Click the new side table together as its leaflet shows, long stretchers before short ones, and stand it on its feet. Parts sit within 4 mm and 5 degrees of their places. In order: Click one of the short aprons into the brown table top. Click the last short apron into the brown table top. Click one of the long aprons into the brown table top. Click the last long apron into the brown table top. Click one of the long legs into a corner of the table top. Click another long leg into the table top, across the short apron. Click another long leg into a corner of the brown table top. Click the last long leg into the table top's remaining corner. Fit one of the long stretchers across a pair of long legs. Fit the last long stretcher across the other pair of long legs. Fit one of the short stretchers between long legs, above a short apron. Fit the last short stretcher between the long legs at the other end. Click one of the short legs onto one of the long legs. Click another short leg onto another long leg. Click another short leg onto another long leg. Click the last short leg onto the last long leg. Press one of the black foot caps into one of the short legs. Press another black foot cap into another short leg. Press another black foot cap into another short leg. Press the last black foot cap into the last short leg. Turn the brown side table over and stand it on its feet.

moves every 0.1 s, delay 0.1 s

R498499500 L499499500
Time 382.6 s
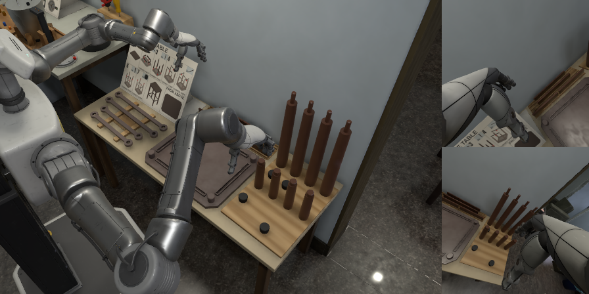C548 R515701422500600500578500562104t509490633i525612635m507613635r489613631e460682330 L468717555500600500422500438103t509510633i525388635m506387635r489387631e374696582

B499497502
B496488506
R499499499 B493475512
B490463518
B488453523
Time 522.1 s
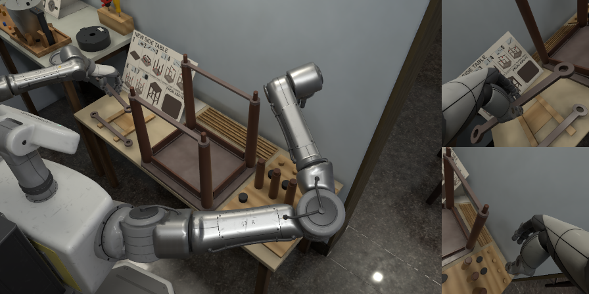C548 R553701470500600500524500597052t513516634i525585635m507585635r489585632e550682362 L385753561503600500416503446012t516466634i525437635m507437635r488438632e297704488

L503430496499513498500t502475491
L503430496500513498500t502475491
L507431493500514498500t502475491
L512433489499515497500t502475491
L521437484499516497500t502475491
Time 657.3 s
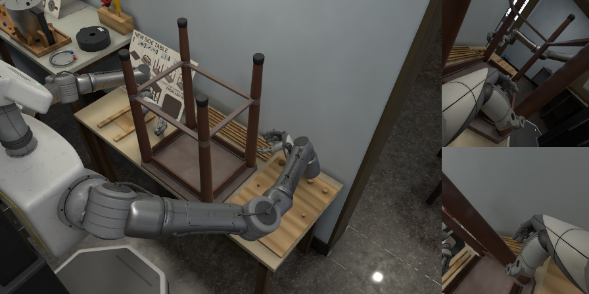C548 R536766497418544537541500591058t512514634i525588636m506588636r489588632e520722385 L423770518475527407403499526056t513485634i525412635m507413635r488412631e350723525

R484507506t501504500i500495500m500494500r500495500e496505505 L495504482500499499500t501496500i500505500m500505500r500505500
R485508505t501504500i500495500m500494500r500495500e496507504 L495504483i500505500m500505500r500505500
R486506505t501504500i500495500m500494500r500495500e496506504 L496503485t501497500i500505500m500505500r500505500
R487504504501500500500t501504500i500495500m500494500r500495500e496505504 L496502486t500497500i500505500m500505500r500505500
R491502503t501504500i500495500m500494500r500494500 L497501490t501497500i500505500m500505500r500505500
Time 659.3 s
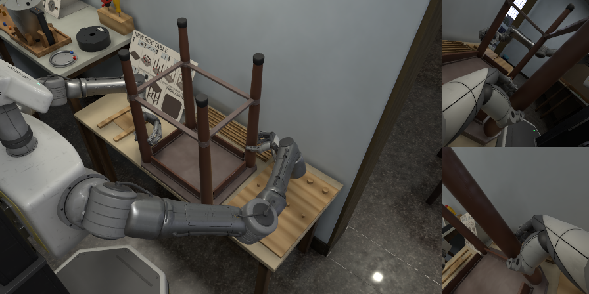C548 R527770501418544537541500591036t514523634i525574635m507576636r488575631e518725385 L421772508475528407403500526036t514476634i525424635m506422635r488423631e339726523

R499476498t504542484 L499479499t504459484
R500472498501500499500t504542483i498477492 L499477500501500499500t504459484
R501471499502500499500t504542483 L500478500502500498500t504459483m500515495
R501469499503500498500t504542483 L500479501503499497500t504459483
R500467499505500496500t504542484 L500481501505499496500t504459484e496489505
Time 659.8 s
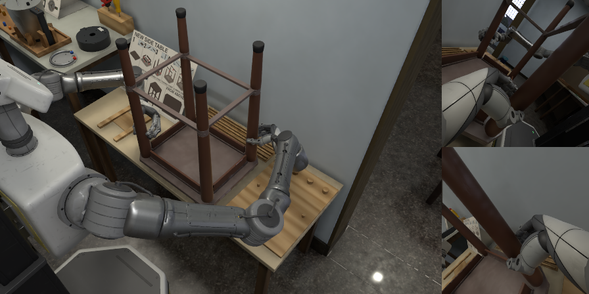C548 R527759501419544538541498591036t514523634i524575635m505576635r488575631e521721381 L421763508476530408403501526036t514476634i525424635m507423635r488424631e336721525

R500463499507500494500t504542484r501494499e506488495 L500482501507500495500t504459484e496489506
R500461498508499494500t503542483e506488494 L501484502508500493500t504459484e497490504
R500459498509499493500t503542483e505490493 L502485503509500492500t504458483e497492503
R499456497511500491500t503542483e504491491 L503486505510500491500t504458483e497492503
R498454496513500490500t503542483e504493490 L504488505512500490500t504458483e497493502
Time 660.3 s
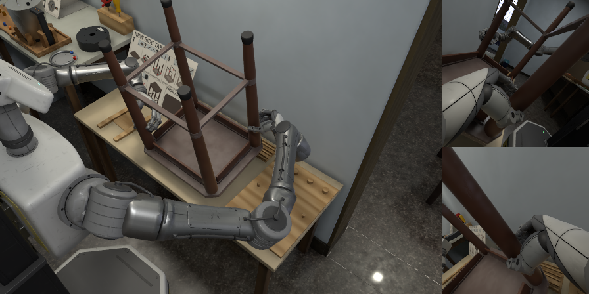C548 R527741501424548544540481590036t514523634i524574635m506576635r489575631e525714375 L422756510480545413404509527036t514476634i525424635m507423635r488424631e332716527

R497453495514500489500t503543483e503494490 L505488506513499488500t504458483e496493502
R496452494515500489500t503543483e502496491 L505489508514499488500t504458483e496494502
R495452493515499488500t503543483e501497492 L506489509515500488500t503458483e497494502
R494453492515499488500t503543483e501499492 L507488510515500487500t503458483e498495501
R493454491515500488500t503543483e500501492 L508488511515500487500t503458483e498495501
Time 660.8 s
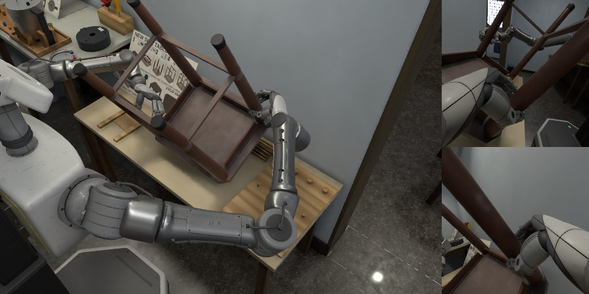C548 R526718500435551557532451581036t514522634i524573635m506575635r489574631e527710367 L426753514492568427408522531036t514476634i525424635m507423635r488424631e328712528

R492456489515500488500t503544483i498479493m500487495e499502493 L509487511514499487500t503458483e498497501
R492457488515500488500t503544483e499504494 L509486511514499487500t503458483e499496501
R490459487515499488500t503544483e498506496 L509486512515500487500t503458483i498524492e500496501
R489460487515499488500t503544483e497508497 L510485514515500487500t503458483e501497501
R489462486515499488500t503544483e496511498 L510485514515500487500t503458483e501498501
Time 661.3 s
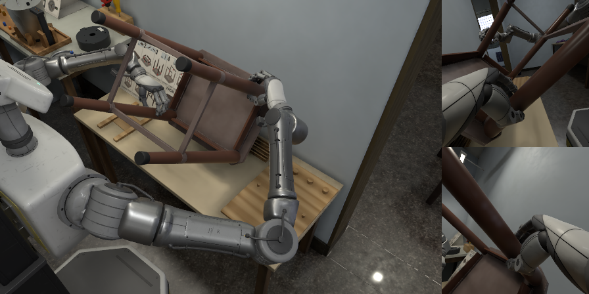C548 R522697495447548570517425564036t514522634i524573635m506575635r489574631e526710361 L433749522510585448415534539036t514476634i525424635m507423635r488424631e326709529

R489465485515500488500t503544483e496513499 L511484514515500487500t503458483e501498501
R488467485515500488500t503544483e495515501 L511484514515500487500t503458483e502499501
R487469484515499488500t503544483e494517503 L511483514514500487500t503458483e502500500
R486471483515499488500t502544483r500495499 L511483515514500487500t503458483e502501500
R486473483515499488500t502544483m500488496 L511483515515500487500t503458483e503501500
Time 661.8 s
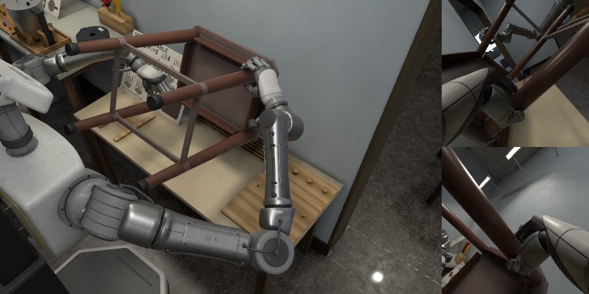C548 R516681489457539582497409542036t514521634i524572635m506574635r489573631e524716358 L440742530531591471424542549036t514476634i525424635m507423635r488424631e325708529

R486476483515500488500t502544483 L511482515515500487500t503458483e503502500
R486479482515500488500t502545483i499481493m500489496 L511482515515500487500t503458483e503502500
R485482481515499488500t502545483 L511483514515500487500t503458483e504505499
R485484482515499488500t502545483i498482494 L511481514515500486500t503458483e504506499
R485488482515500488500t502545483 L510482514515500487500t503458483e505506499
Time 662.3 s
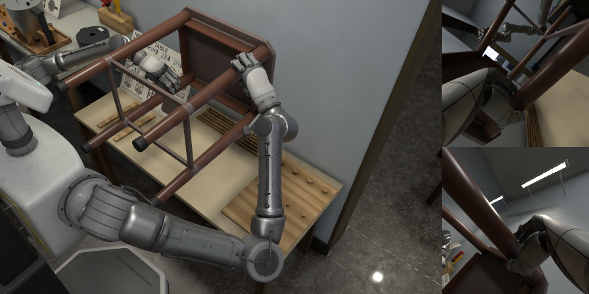C548 R509670480465525590476404517036t514520634i526571635m506574635r489573631e519727360 L448735539552585495434544561036t514476634i525424635m507423635r489424631e326709529

R484490482515499488500t502545483 L510482514515500487500t503458483r501505499e505506499
R484493482515499487500t502545483 L510481513515500487500t503458483e506507499
R485496482515499487500t502545483 L509481513515500487500t503458483e506509498
R485498482515499488500t502545483 L509481513515500487500t503458483e507509498
R485501483515499488500t502545483 L508482512515500487500t503458483e507510497
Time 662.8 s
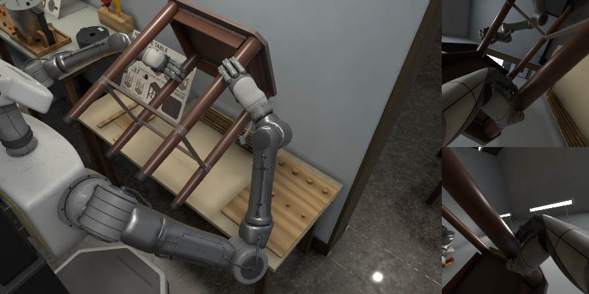C548 R502667472469508595454412492036t514521634i525572635m506574635r489573631e511740365 L456726547570569516444541572036t514476634i526424635m507423635r489424631e327712528

R485504484515499487500t502545483 L508483511515500487500t503458483i497525492e508512497
R486507484514499487500t502545483 L507483510515500487500t503458483e508513496
R486510484514499487500t502545483r500495499 L507482510515500487500t503458483e509513496
R486511485515499487500t502545483 L506482509515500487500t503458483e510513496
R487513486515499487500t502545483 L505482508516500487500t503458483e510515495
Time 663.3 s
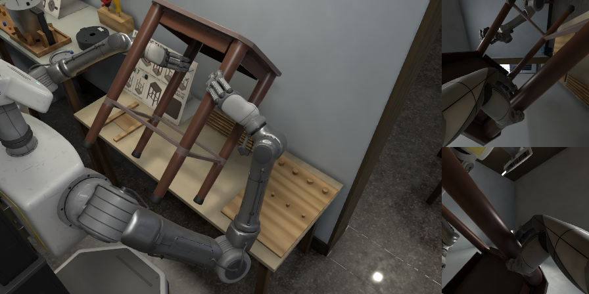C548 R495671464469490594435430471036t514521634i525572635m506574635r489573631e501751370 L461717554584545531453533582036t514476634i525424636m507423635r490424631e329718526

R488515487515499487500t502545483 L505482507516500487500t503458483e511516494
R488516487514499487500t502545483 L504481506515500487500t503458483e513516494
R489517488514499487500t502545483 L503481505515500487500t503458483e513516493
R490519489514499487500t502545483 L502481504515500487500t503459483e514516493
R491521491514499488500t502545483 L502482503515500487500t503459483e514516492
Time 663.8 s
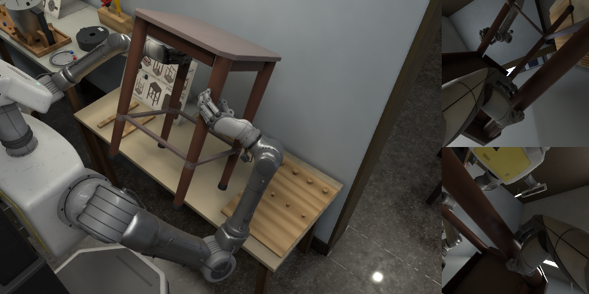C548 R489680458464473589421457456036t514521634i525572635m506574635r489573631e491759375 L464708557591514538459520589036t514476634i525424636m507423635r490424631e334726523

R492523492514499488500t502545483 L501485502515500488500t503459483
R493523493513499488500t502545483 L500487501513499489500t503459483r499505499
R494522494511500489500t502545483 L499490500512499490500t503459483
R495521495509500491500t502545483 L499492500511500491500t503459483
R496519496508499492500t502545483 L499495499509500492500t503459483
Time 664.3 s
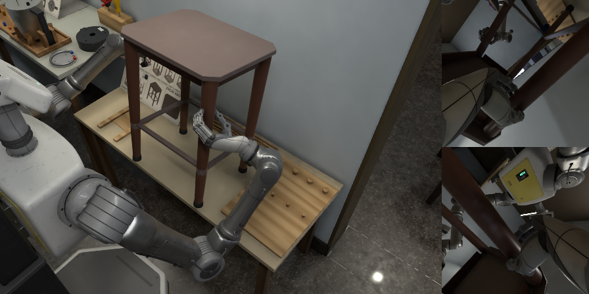C548 R486693455458461582415485449036t514521634i525572635m506574635r489573631e483764377 L465702558591486539462506592036t514475634i525424636m507422635r489423631e339735518

R497517497507499493500t502545483 L499496499507500494500t503459484
R498514498505500495500t502545483 L499497499506499495500t503459484
R498510498503500496500t502545483r501494498 L499497499505499496500t503459484
R498505498502500497500t502545483 L499498499503500497500t503459484
R498502498501500498500t502545483 Lt503459484
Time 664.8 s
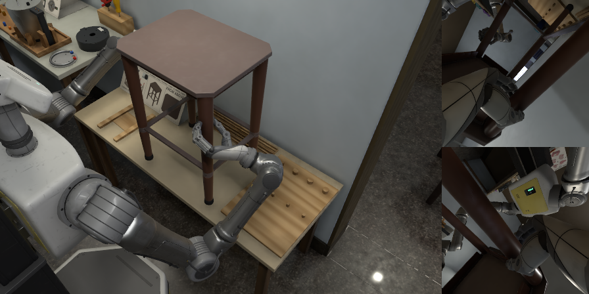C548 R485702454453456577415499448036t514522634i525573635m506575635r489574631e479766378 L465701558589473536462500593036t514475634i525424636m507422635r489423631e343740514

Rt502544483i497480493r500494499 Lt503459484
Rt502544483 Lt503459484
Rt502544483 Lt503459484
Rt502544483i498480493 Lt503459484
Rt502544483m500487496 Lt503459484
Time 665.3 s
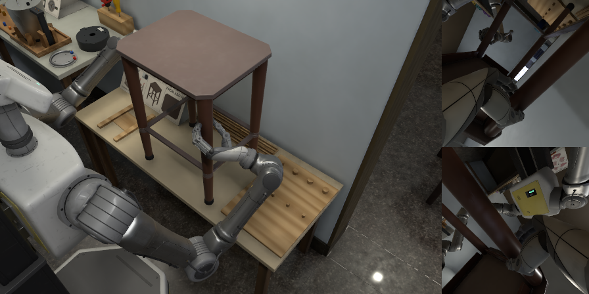C548 R485703454453456577415500448036t514522634i524573635m506575635r489574631e479766378 L465702558589472536463500593036t514475634i525424636m507422635r489423631e344741514

Rt502544483 Lt503459484
Rt502544483 Lt503459484
Rt502544483 Lt503459484
Rt502544483 Lt503459484
R499498498t502544483 L499497499t503459484
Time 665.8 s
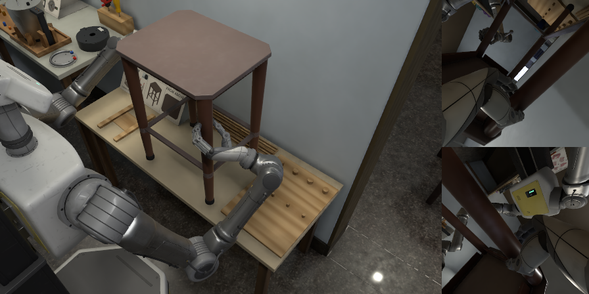C548 R485703454453456577415500448036t514522634i525573635m507575635r489574631e479766378 L465701558589472536463500593036t514475634i525424636m507422635r489423631e344741514

R499502497t502544483 L500500499t503459484
R499506497500500500500t502544483 L500504498501499500500t503459484
R500508497t502544483 L500505498t503459484
R500507497t502544483 L500504498t503459484i497526491e501500500
R499504497500500500500t502544483 L500502499t503459484
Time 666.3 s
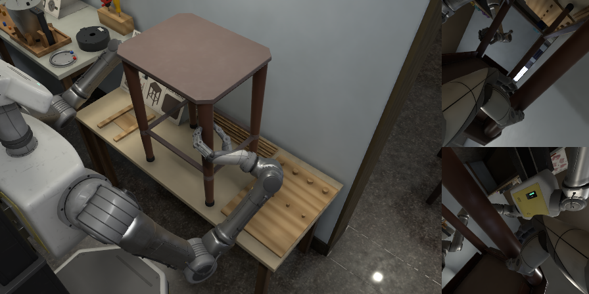C548 R486706453453456577415500448036t514522634i525573635m507575635r489574631e477767377 L465704557589472536462499593036t514475634i525424636m507422635r489423631e344742513

R498502498t502544483 L500501499t503459484
R498501498t502544483m499487495 L500501500t503459484
R499501498t502544483r500493498 L499500500t503459484
Rt502544483 L499500500500500501500t503459484
Rt502544483 Lt503459484
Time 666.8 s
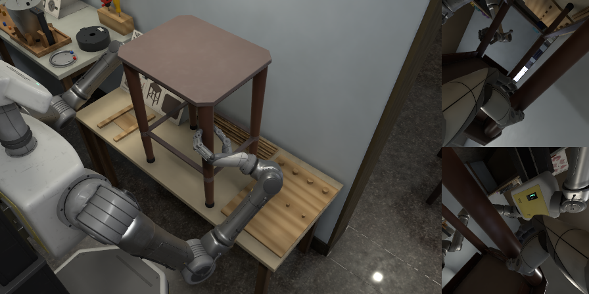C548 R486708453453455576415500448036t514522634i525573635m506575635r489574631e476768377 L465706557589472536462499593036t514475634i525424636m507422635r489423631e344743512

Rt502544483r500494498 Lt503459484
Rt502544483 Lt503459484
R499502498t500530491i499487496m500492497r500496499 L499501499t501472491i499517495m499510497r500503500
R500503497t500507499i500497499m500498499r500499500 Lt500493499i500504500m500503500r500501500
Rt500499500i500501500m500501500r500501500 L498501499t500501500i500499500m501500500r500499500
R500503497 L498501499m500499500
R502503495t500501500i500501500m500501500r500501500 L496502498r500499500
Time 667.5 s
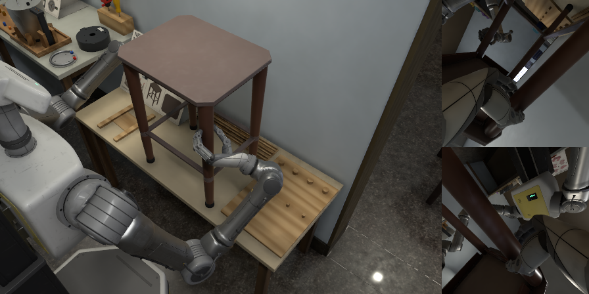C548 R486709453453456576415501448040t513519634i525574635m506576635r489574631e476768377 L465706557589472536462499593040t514477634i525421636m507420636r488422631e343742512

R505506489500501502500t500501500i500501500m500501500r500502500 L490504494498501501500t500501500i499500500m500500499r500499500
R509509482500504505500t500498499i500503500m500504500r500504500e493505482 L480506492496501501500t500503499i500497499m500497499r500496500
R516513472500506509500t499496499i500508500m500507500r500508500 L467508491494501501500t499507500i500493500m500493500r500493500
R523514465501507511500t499494500i500510500m500509500r500510500 L459508494493502502500t499508500i500491500m500491500r500490500
R527512465501508511500t499495500i500510500m500509500r500510500 L459506504493503502500t499507501i500493500m500493500r500492500e471500496
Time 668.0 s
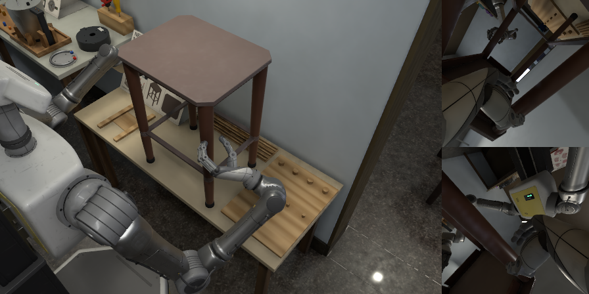C548 R492714443462452579412492453049t513516633i525581635m506582635r489581631e473770369 L454710554590476537463504593050t513482633i525415636m507415636r488416631e335745510

R527507470501507510500m500505500 L465502513493502502500i500497500m500497500r500496500
R523504477500505508500t500499500 L473501515494502501500m499500500
R516502483500504505500 L481501511
R510500489501502503500 L487500507498501500500m500501500
R506500494501501502500 L492499503t500499500
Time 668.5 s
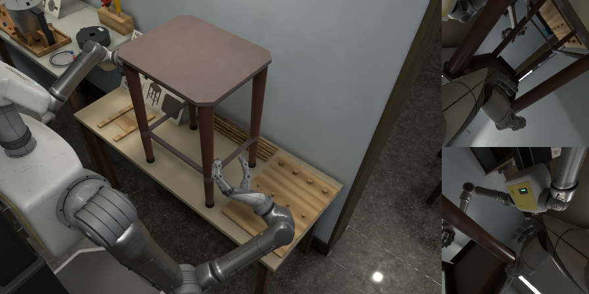C548 R504717430478447582409480463060t512512634i525589635m506589635r489589631e469772359 L439711560592482536466512593060t512488634i525411636m506411636r488410631e324744509

R502500497 L497499501
hold
hold
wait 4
R500500499
hold
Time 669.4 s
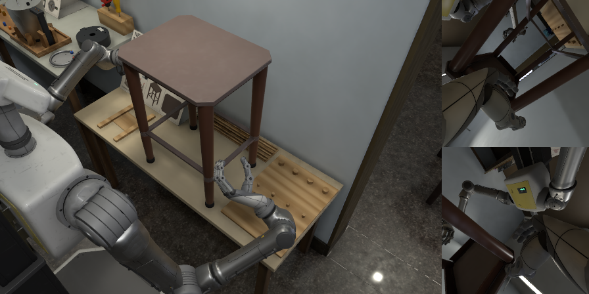C548 R505717429479446582409479463060t512512634i525589635m506589635r489589631e469772358 L438711561592482536466513593059t512487634i525411636m507411636r488410631e324744509

hold
hold
hold
hold
hold
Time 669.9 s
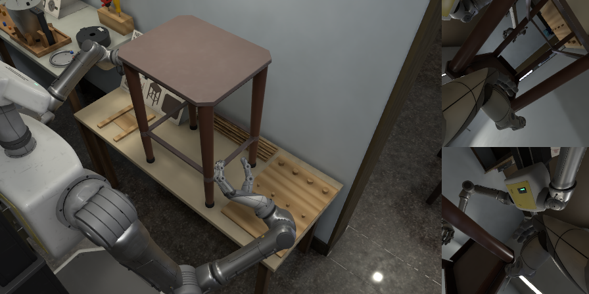C548 R505717429479446582409479463060t512512634i525589635m506589635r489589631e469772358 L438711561592482536466513593059t512487634i525411636m507411636r488410631e324744509

hold
hold
hold
hold
hold
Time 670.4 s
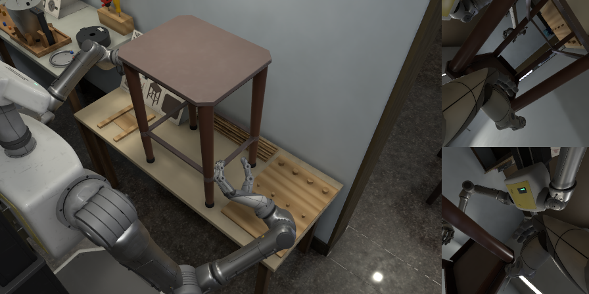C548 R505717429479446582409479463060t512512634i525589635m506589635r489589631e469772358 L438711561592482536466513593059t512487634i525411636m507411636r488410631e324744509

done
